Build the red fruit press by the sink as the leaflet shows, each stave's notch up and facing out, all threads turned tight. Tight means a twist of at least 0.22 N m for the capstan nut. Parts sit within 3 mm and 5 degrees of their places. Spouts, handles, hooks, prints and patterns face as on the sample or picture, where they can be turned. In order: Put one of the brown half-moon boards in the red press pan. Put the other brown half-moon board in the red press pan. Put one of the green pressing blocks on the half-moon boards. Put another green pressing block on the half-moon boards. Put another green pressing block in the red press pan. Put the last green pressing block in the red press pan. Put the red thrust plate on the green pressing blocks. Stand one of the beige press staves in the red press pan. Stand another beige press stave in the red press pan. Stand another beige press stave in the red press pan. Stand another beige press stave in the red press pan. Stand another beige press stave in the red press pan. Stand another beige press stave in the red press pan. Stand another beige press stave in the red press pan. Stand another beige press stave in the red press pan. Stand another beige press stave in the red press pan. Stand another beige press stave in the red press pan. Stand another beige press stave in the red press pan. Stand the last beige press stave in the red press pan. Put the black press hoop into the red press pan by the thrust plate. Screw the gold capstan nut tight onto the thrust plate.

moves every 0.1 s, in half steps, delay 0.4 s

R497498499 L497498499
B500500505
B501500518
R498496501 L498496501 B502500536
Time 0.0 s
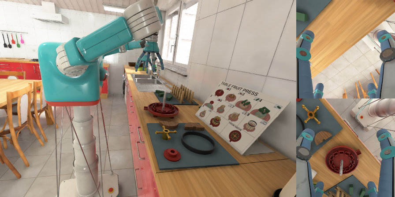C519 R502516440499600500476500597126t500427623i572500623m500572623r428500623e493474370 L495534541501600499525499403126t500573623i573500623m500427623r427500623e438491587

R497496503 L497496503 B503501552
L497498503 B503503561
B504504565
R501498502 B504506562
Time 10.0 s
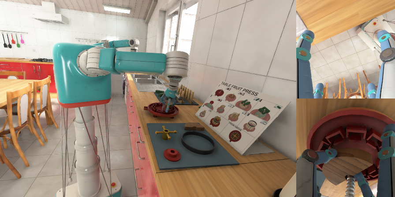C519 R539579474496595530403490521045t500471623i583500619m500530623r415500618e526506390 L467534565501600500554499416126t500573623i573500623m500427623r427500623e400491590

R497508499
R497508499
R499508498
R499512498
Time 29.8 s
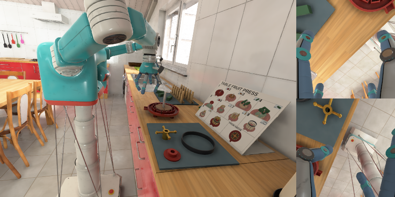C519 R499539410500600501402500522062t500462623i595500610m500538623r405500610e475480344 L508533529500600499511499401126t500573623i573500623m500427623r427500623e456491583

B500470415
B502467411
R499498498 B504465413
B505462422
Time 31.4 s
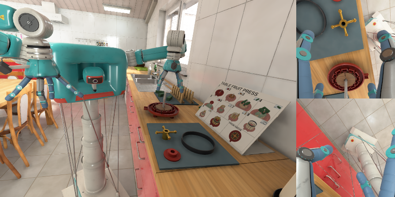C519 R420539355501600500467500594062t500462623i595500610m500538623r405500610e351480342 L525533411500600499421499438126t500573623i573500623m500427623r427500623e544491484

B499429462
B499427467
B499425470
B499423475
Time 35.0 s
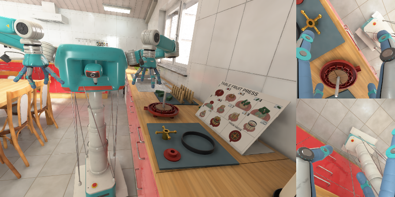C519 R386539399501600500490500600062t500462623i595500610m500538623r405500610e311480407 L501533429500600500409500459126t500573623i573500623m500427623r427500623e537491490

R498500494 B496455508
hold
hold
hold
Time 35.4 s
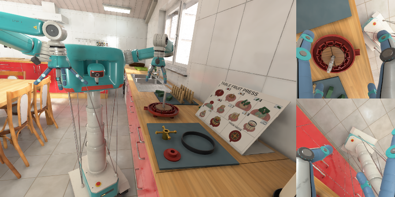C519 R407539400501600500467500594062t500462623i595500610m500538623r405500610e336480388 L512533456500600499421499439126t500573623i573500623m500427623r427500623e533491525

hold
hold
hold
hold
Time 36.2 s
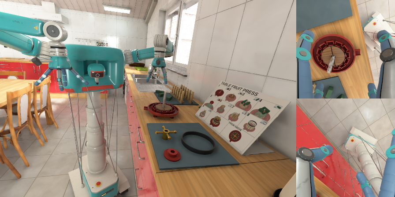C519 R409539400501600500466500594062t500462623i595500610m500538623r405500610e337480388 L514534456500600499421499438126t500573623i573500623m500427623r427500623e532491526

L511508534500502500500t500488500i488500500m500512500r512500500
L525524561500506500500t500488500i488500500m500512500r512500500
R496498501 L534542581500510500500t500490500i489500500m500511500r511500500
L537548601500512500500t500494500i489500500m500511500r511500500
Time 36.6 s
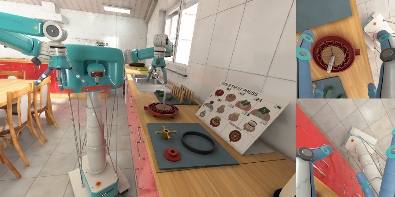C519 R409539400501600500466500594062t500462623i595500610m500538623r405500610e337480388 L514534457500600499422499438126t500573623i573500623m500427623r427500623e532491526

L541552611500512500500t500495500i489500500m500511500r511500500
R501496502 L545554611500512500500t500495500i489500500m500511500r511500500
R504498500 L547556610500512500500t500494500i489500500m500511500r511500500
L545554609500512500500t500493500i496500500m500504500r504500500
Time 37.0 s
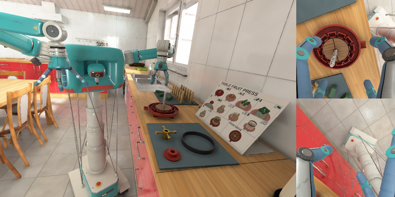C519 R408539399501600500466500594062t500462623i595500610m500538623r405500610e337480387 L520541470500600499418500442104t500559623i559500623m500441624r441500623e535493539

L543554610500514500500t500492500i495500500m500505500r505500500
L544554612502514499500t500492500
L544554612502514499500t500497500i489500499m500511499r511500499
L544554607500514500500t500500499i499500500m500501500r501500500
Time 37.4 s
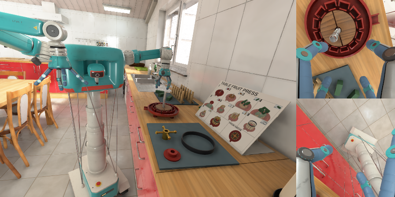C519 R409539400501600500466500594062t500462623i595500610m500538623r405500610e337480388 L530553494500600499414499450085t500552624i546500624m500454624r454500624e533495564

L547554609500514500500t500496499i496500499m500504499r504500499
L545554609500512500500t500498500i504500500m500496500r496500500
L545554609500512500500
L543552604502512499500
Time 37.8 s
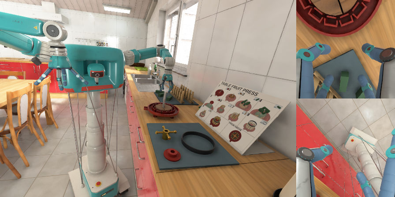C519 R408539400501600500466500594062t500462623i595500610m500538623r405500610e337480388 L539565517500600500409500459071t500545624i540500623m500460623r460500623e525491583

L540548596502510499500
L530536574500508500500
L518522549
L508510523
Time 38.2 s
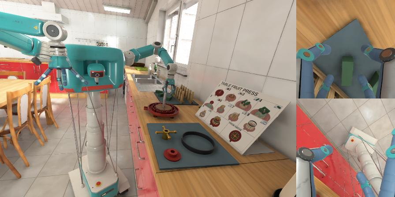C519 R408539400501600500466500594062t500462623i595500610m500538623r405500610e337480388 L549577540500600499406500467072t500543623i542500623m500458623r458500623e517487592

hold
hold
hold
hold
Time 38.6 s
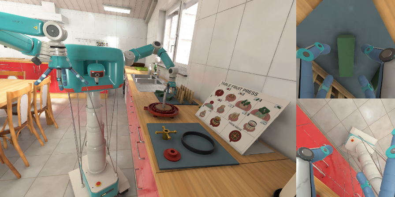C519 R408539400501600500466500594062t500462623i595500610m500538623r405500610e337480388 L555585554500600500404500472072t500543623i543500623m500457623r457500623e515486594

L498496501
hold
L498496501
L498496501
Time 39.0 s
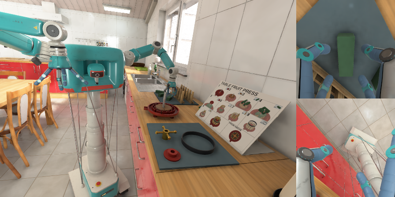C519 R408539400501600500466500594062t500462623i595500610m500538623r405500610e337480388 L555585554500600500404500472072t500543623i543500623m500457623r457500623e515486594

hold
hold
L499508498t500496500i496500500m500504500r504500500
L499516498t500495500i495500500m500505500r505500500
L499522498t500495500i495500500m500505500r505500500
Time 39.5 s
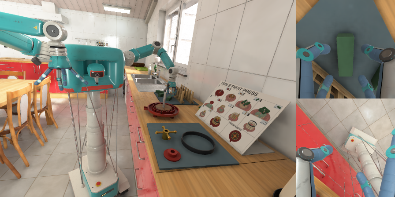C519 R408539400501600500466500594062t500462623i595500610m500538623r405500610e337480388 L555585554500600500404500472072t500543623i543500623m500457623r457500623e515486594

L500520500t500495500i495500500m500505500r505500500
L498516501t500495500i495500500m500505500r505500500
L498508501t500494500i495500500m500505500r505500500
L500502500t500494500i495500500m500505500r505500500
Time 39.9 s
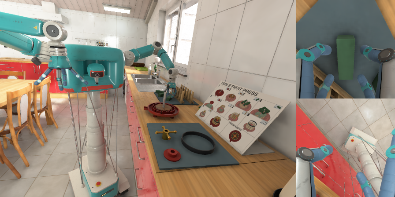C519 R408539400501600500466500594062t500462623i595500610m500538623r405500610e337480388 L555587553500600500404500471066t500540623i540500623m500461623r460500623e516487594

Lt500494500i495500500m500505500r505500500
Lt500494500i495500500m500505500r505500500
Lt500494500i495500500m500505500r505500500
Lt500494500i495500500m500505500r505500500
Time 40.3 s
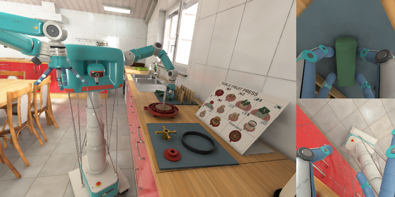C519 R408539400501600500466500594062t500462623i595500610m500538623r405500610e337480388 L555590553500600500404500471054t500533623i534500623m500466623r466500623e517489593

Lt500500499i500500499m500501500r505500500
Lt500495498i493500498m500507498r506500498
Lt500488495i483500494m500516494r515500494
Lt500481492i475500489m500525489r523500489
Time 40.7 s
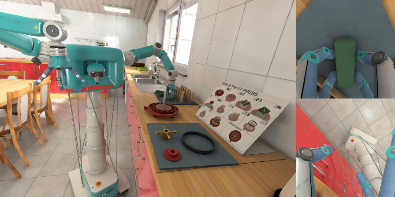C519 R408539400501600500466500594062t500462623i595500610m500538623r405500610e337480388 L555591553500600500404500471044t500528624i530500623m500470623r471500623e518489593

L498494501i475500489m500525489r523500489
L497474497500506500500
L495452487499514498500r522500490
L485446459499526498500
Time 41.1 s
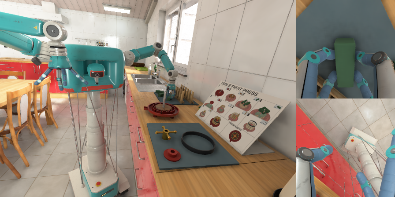C519 R408539400501600500466500594062t500462623i595500610m500538623r405500610e337480388 L555591553500600500404500471040t500526623i528500623m500472623r473500623e518489593

L474454429499536498500
L468472401497546497500
L463484388497552497500
L459490383495556498500
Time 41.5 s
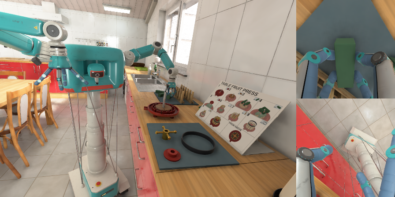C519 R408539400501600500466500594062t500462623i595500610m500538623r405500610e337480388 L554584551501600500402501478039t500525623i528500623m500473623r474500622e516487594

L459490383495558498500e544534447
L459492383495558498500e547536436
L461490382495556498500
L459492389496552500500
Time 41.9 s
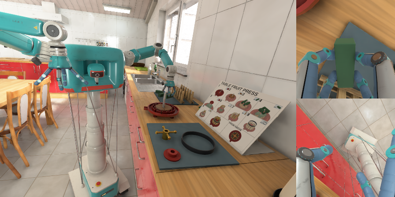C519 R408539400501600500466500594062t500462623i595500610m500538623r405500610e337480388 L547579530502600497401503513039t500525623i528500623m500473623r474500622e519489590

L463490394496546500500
L469492417496532500500
L480494446498518501500
L489496476498510501500
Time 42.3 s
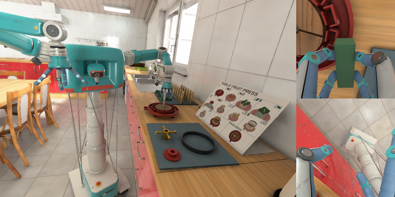C519 R408539400501600500466500594062t500462623i595500610m500538623r405500610e337480388 L538578504502600493415505553039t500525623i528500623m500473623r474500622e529497578

L495496493
hold
hold
hold
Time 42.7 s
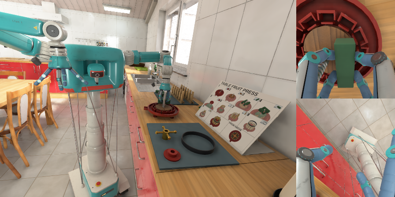C519 R408539400501600500466500594062t500462623i595500610m500538623r405500610e337480388 L532577489500600491428506569039t500525623i528500623m500473623r474500622e535503564

hold
L500498504m501524489
Lm501524489
Lm501524489
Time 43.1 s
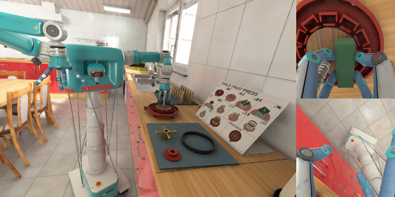C519 R408539400501600500466500594062t500462623i595500610m500538623r405500610e337480388 L532576488500600490429507570039t500525623i528500623m500473623r474500622e535504564

Lm501524489
Lm501524489
Lm501524489
L500498500m502524489
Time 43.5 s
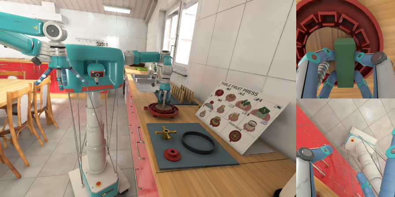C519 R408539400501600500466500594062t500462623i595500610m500538623r405500610e337480388 L532577489500600490429507570039t500525623i528500623m500473623r474500622e535503564

L498500494495500498500m502524489
L497500491492500496500m502524489
L495500491492500496500m502524489
L496502495m502524489
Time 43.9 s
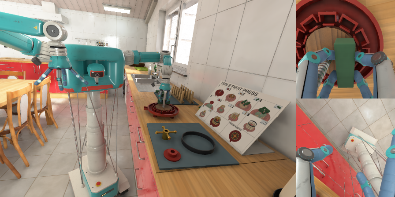C519 R408539400501600500466500594062t500462623i595500610m500538623r405500610e337480388 L532577489500600490429507570039t500525623i528500623m500473623r474500622e535503564

L498506501m502524489
L499510503m502524489
L498510501m502524489
L498506501m502524489
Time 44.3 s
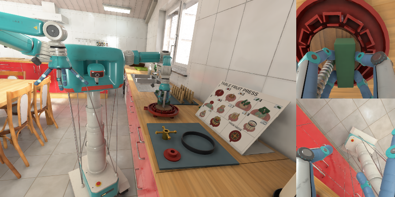C519 R408539400501600500466500594062t500462623i595500610m500538623r405500610e337480388 L532577487502599486429511570039t500525623i528500623m500473623r474500622e535504564

L498502501m502524489
Lm502524489
Lm502524489
Lm502524489
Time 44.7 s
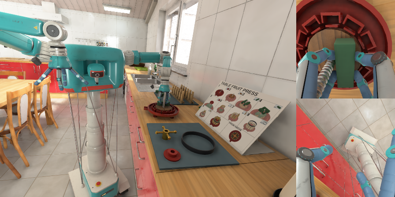C519 R408539400501600500466500594062t500462623i595500610m500538623r405500610e337480388 L532580487502599486429512569039t500525623i528500622m500473623r474500622e535505564

Lt500490496i485500495m501515494r514500495
Lt500498499i497500499m500503499r502500499
L501498502t500501500i501500500m500499500r499500500
Lt500502500i502500500m500498500r498500500
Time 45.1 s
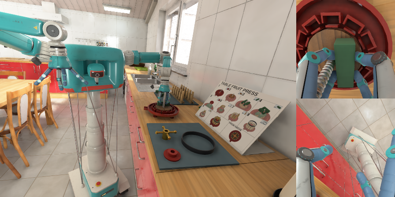C519 R408539400501600500466500594062t500462623i595500610m500538623r405500610e337480388 L532580487502599486429511569039t500525623i528500622m500473623r474500622e535505564

Lt500503500i503500500m500497500r497500500
L498496501t500507500i506500500m500494500r494500500
L499484503t500517500i515500500m500485500r484500500
L500462504t500514500m500487500r487500500
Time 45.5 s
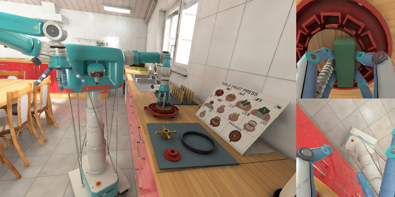C519 R408539400501600500466500594062t500462623i595500610m500538623r405500610e337480388 L532580487502599486429511569043t500527623i530500623m500471623r472500623e535505564

L499444515500496500500t500509500i508500500m500492500
L503438542502488499500t500502500i502500500r497500500
L505450571502482499500
L506480602504476500500i499500500
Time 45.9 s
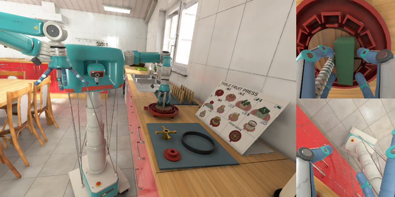C519 R408539400501600500466500594062t500462623i595500610m500538623r405500610e337480388 L532578487502599486429511569063t500538623i539500623m500462623r463500623e535505564

L507506623505472502500
L509520629505468502500
L510522626505468502500
L510522626508466504500
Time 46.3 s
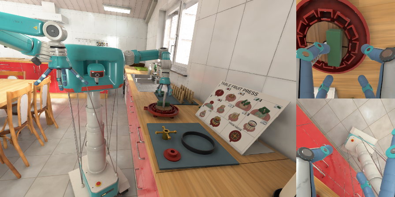C519 R408539400501600500466500594062t500462623i595500610m500538623r405500610e337480388 L533567498504599487423511562072t500543623i543500623m500457623r457500623e531497573

L509524629508466504500
L509524627506466504500e441464543
L509522627506468504500
L510522626505468502500
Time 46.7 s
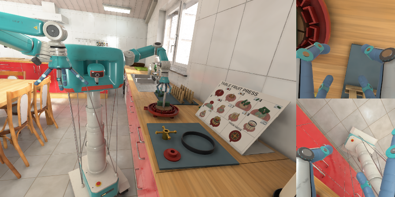C519 R408539400501600500466500594062t500462623i595500610m500538623r405500610e337480388 L535572525504600492410507543072t500543623i543500623m500457623r457500623e519488591

L510522624505470502500
L511520615503474503500
L508522595503480503500
L503528561503486503500
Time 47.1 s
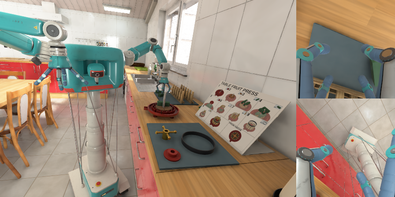C519 R408539400501600500466500594062t500462623i595500610m500538623r405500610e337480387 L538577552503600497402503520072t500543623i543500623m500457623r457500623e506479600

L502528529501492502500
L502516510500496500500
hold
hold
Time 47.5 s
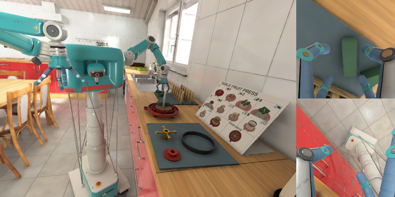C519 R408539400501600500466500594062t500462623i595500610m500538623r405500610e337480387 L540583574501600500400501502072t500543623i543500623m500457623r457500623e500475602

hold
hold
hold
L499498498
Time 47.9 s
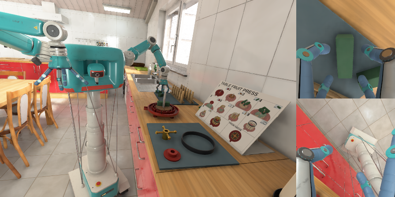C519 R408539400501600500466500594062t500462623i595500610m500538623r405500610e337480387 L540586576500600500400500499072t500543623i543500623m500457623r457500623e501476602

hold
hold
L499504498t500497500i497500500m500503500r502500500
L499510498t500495500i495500500m500505500r505500500
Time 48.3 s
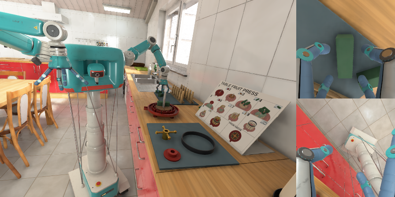C519 R408539400501600500466500594062t500462623i595500610m500538623r405500610e337480388 L540586576500600500400500499072t500543623i543500623m500457623r457500623e501476602

L500514500t500495500i495500500
L500514500t500495500i495500500m500505500r505500500
L500510500t500495500i495500500m500505500r505500500
L500504500t500495500i495500500m500505500r505500500
